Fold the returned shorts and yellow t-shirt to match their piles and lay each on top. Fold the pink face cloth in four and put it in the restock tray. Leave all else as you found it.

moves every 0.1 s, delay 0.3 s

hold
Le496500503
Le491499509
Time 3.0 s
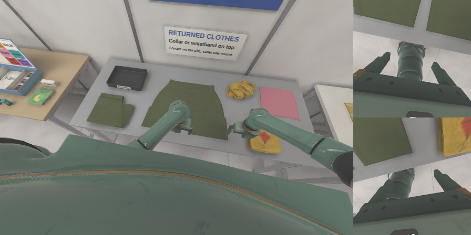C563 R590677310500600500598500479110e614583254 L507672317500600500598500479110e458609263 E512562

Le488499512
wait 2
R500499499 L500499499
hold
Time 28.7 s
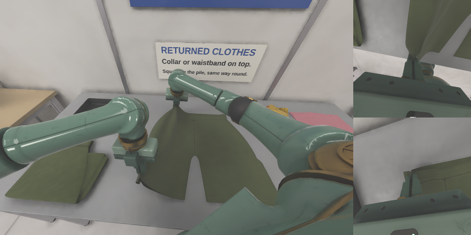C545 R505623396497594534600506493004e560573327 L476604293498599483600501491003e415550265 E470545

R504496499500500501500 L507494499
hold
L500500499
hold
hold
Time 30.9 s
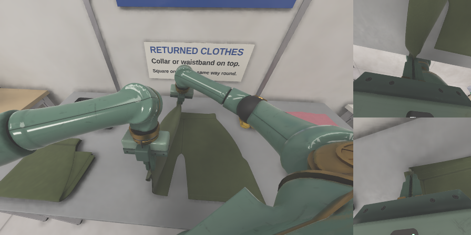C545 R510618395495594534600508494004e565572327 L484597292498598483600500491003e421544269 E470545

B485479500
B490487500
hold
R498499500
hold
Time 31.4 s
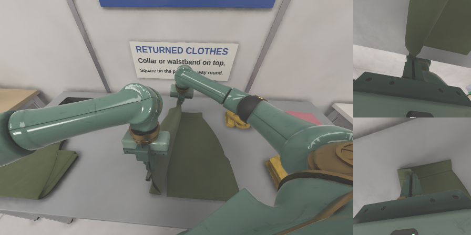C545 R509618395494594535599508494004e565572327 L484597292498598483600501491003e420544269 E470545

hold
hold
hold
hold
hold
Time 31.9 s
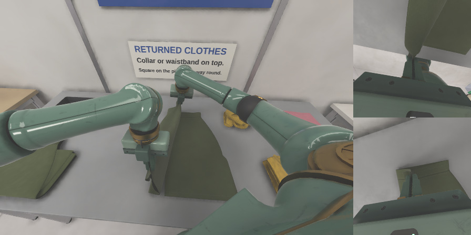C545 R510618395495594534600508494004e565572327 L484597292498598483600500491003e421544268 E470545

hold
R499499500 B499499500
R496499500 B498497500
R495499500 B497496500
R494499500 B496495500
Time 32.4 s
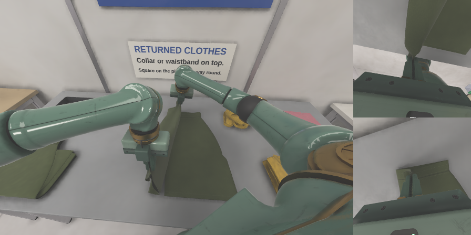C545 R510618395495594535600508494004e565572327 L484597292498598483600500491003e421544269 E470545

R492499500 B495494500
R491499500 B495492500
R490499501 B494491500
R489499501 B493490500
R487499501 B492489500
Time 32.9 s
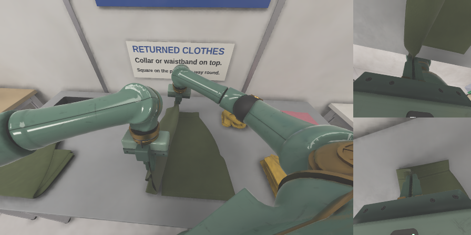C545 R506618396495594534600508494004e562572328 L484597292498598483600500491003e420544269 E470545

R486498501 B492488500
R485499501 B491488500
R485500501 B491488500
R483499501 B490487500
R483498501 B490486500
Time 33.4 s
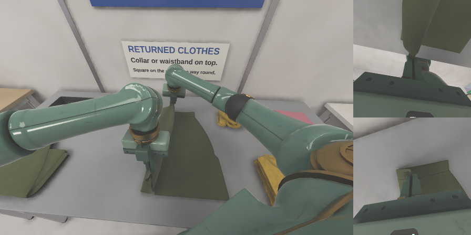C545 R500618397495594534600508494004e555571328 L484597292498598483600500491003e420544269 E470545

R484499501 B490486500
R483499502 B490486500
R483499502501500500500 B490486500
R483499501 B490486500
R484498501 B490486500
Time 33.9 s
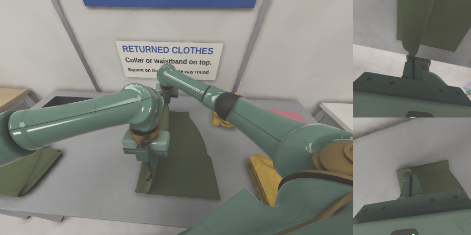C545 R491618397495594534600508494004e546569328 L484597292498598483600500491003e420544269 E470545

R484499501 B491487500
R485499501 B491488500
R485499501 B492488500
R487498501 B492489501
R489498502 B493490500
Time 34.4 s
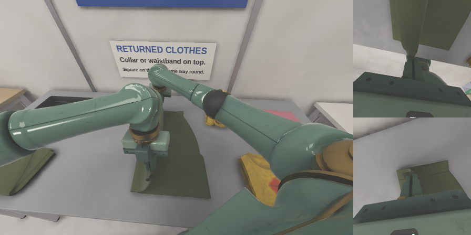C545 R482618398495594534600508494004e535566327 L484597292498598483600500491003e420544269 E470545

R489499501 B493491500
R490499501 B494492500
R492499500 B495493500
R494499501 B496494500
R495499501 B497496500
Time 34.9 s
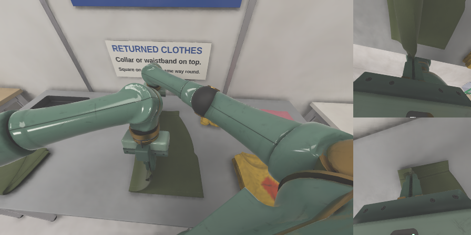C545 R476618399495594534600508494004e526562325 L484597292498599483600500491003e420544269 E470545

R496499500 B498497500
hold
hold
hold
hold
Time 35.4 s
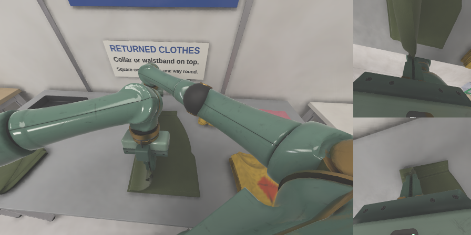C545 R473618399495594534600508494004e520558323 L484597293498599483600500491003e421544269 E470545

hold
hold
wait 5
R501501500501500501500 L502504500
R503503499501499502500 L504509500
R506507500500498504500 L507514500
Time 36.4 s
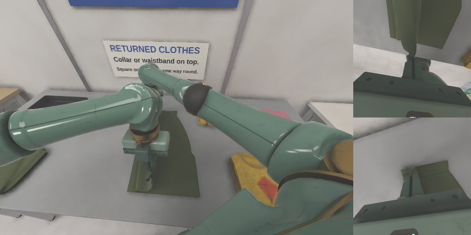C545 R473618399495594534600508494004e520558323 L484597293498599483600500491003e421544269 E470545

R507509499500498505500 L509517500
R507509499500498506500 L510520500
R507509499501498506500 L511521500
R507509500501497506500 L511520500
R507509500500497506500 L511519500
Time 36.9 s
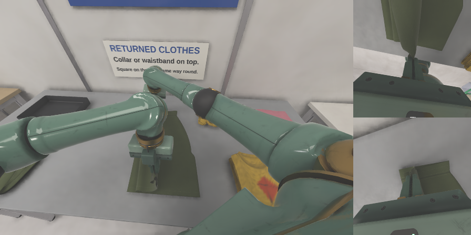C545 R475621399489593535599513496004e527564325 L487604293498598482600500491003e423548269 E470545

R507509499500498506500 L511520499e510519499
R508509499501498505500 L512520499
R508509499501498505500 L513519500501499500500
R508509500500498506500 L513518500
R507509500500498506500 L513518499500500501500
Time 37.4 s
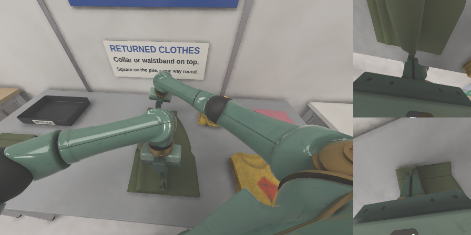C545 R479626399478591535597523501004e538571326 L492615293498598482600500491003e429556270 E470545

R507509499500497505500 L513519499
R507509499500497505500 L513518499501500501500
R508509500500498506500 L513518499501500501500
R508509500501498506500 L514518499
R508509500501498506500 L515518499500500501500
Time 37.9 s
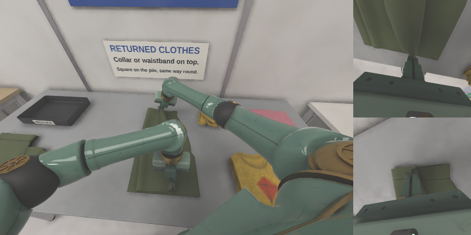C545 R483631399468588535595532505004e546576325 L499625293497598482600502492003e436563270 E470545

R507508499500498505500 L515517499
R508508500500498505500 L515515499501500501500
R506507499500498504500 L512512499501500501500
R505505499501499503500 L509509499
L505505499
